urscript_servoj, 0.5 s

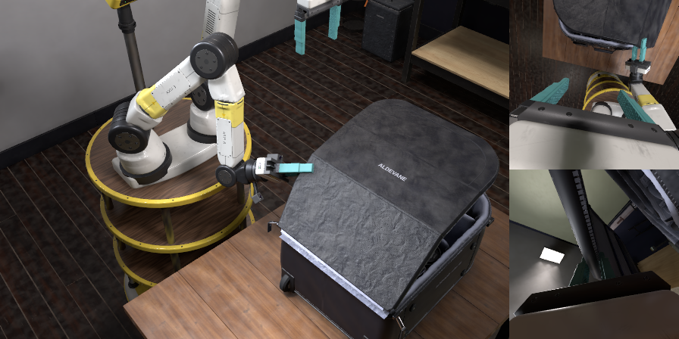R joints -49 48 -26 138 6 -107 -41, 599 111 364, 84 42 34, -4 67 -74, 22. L joints 4 0 -1 70 -10 109 -9, 433 277 617, 0 0 -100, 0 -100 0, 110. Camera 1351 -655 1333, -59 45 -67, 63 77 -4
servoj([-0.8516, 0.8327, -0.4505, 2.4039, 0.1131, -1.8631, -0.7162]) # right
rq_move(204) # right
servoj([0.0747, -0.0039, -0.0204, 1.2272, -0.1684, 1.8984, -0.1513]) # left
rq_move(0) # left

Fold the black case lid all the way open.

servoj([-0.7160, 0.7735, -0.3464, 2.4225, 0.1781, -1.9694, -0.4561]) # right
rq_move(255) # right
